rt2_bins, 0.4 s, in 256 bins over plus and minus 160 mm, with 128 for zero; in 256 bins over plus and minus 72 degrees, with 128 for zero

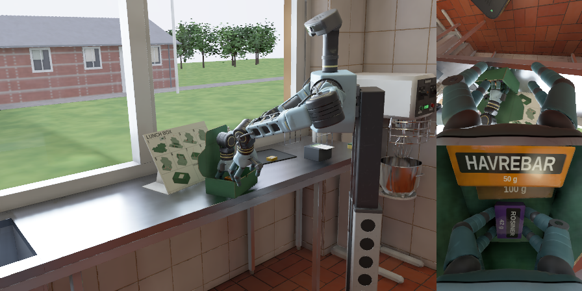R 491 14 949, 0 0 -100, -95 32 0, 40, tips 19 -27 131, 19 29 131, -19 28 131, -19 -28 131. L 369 270 1091, 8 -47 -88, 73 63 -27, 70, tips 19 43 131, 19 -43 131, -19 -43 131, -19 43 131. Base. Camera 162 1661 1553, 21 -95 -24, -98 -21 -4

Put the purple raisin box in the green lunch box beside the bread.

0 128 127 128 128 128 128 229 128 128 128 128 128 128 128 128 128 128 128 128 128 128 128 128 128 128 95 128 128 128 128 128 128 128 128 128 128 128 128 128 128 128
